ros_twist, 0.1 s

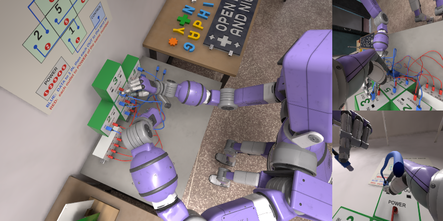R 688 37 376, 76 65 0, 1 -2 100, 0, tips 14 36 124, 16 58 126, 7 45 63, -10 43 56. L 581 109 359, 59 -12 -80, 53 80 27, 2, tips 16 -35 125, 17 -59 126, 6 -45 63, -10 -44 55. Base. Camera 406 300 1094, 13 -33 -93, -93 -36 -1

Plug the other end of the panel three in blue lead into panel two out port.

right_twist: {linear: {x: 0.030, y: -0.002, z: -0.007}, angular: {x: 0.00, y: 0.00, z: 0.00}}
right_gripper: {position: 0.000}
right_thumb: {thumb_x: 0.000, thumb_y: 0.000, thumb_z: 0.000}
right_index: {index_x: 0.000, index_y: 0.000, index_z: 0.000}
right_middle: {middle_x: 0.000, middle_y: 0.000, middle_z: 0.000}
right_ring: {ring_x: 0.000, ring_y: 0.000, ring_z: 0.000}
left_twist: {linear: {x: 0.000, y: 0.006, z: -0.001}, angular: {x: 0.00, y: 0.00, z: 0.00}}
left_gripper: {position: 0.000}
left_thumb: {thumb_x: -0.011, thumb_y: -0.001, thumb_z: -0.003}
left_index: {index_x: 0.000, index_y: 0.000, index_z: 0.000}
left_middle: {middle_x: 0.000, middle_y: 0.000, middle_z: 0.000}
left_ring: {ring_x: 0.000, ring_y: 0.000, ring_z: 0.000}
cmd_vel: {linear: {x: 0.000, y: 0.000}, angular: {z: 0.00}}
